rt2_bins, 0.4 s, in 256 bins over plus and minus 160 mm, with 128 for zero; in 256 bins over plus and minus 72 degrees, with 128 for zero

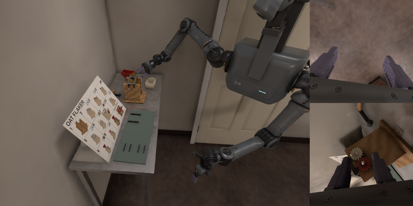R 256 -731 980, 95 -7 -31, -27 34 -90, 44. L 461 -9 655, 2 -4 -100, -95 30 -3, 94. Base. Camera 1025 130 1623, -58 -52 -63, -67 74 0

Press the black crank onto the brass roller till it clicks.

0 108 121 128 128 128 124 136 128 128 128 128 128 128 0 128 128 131
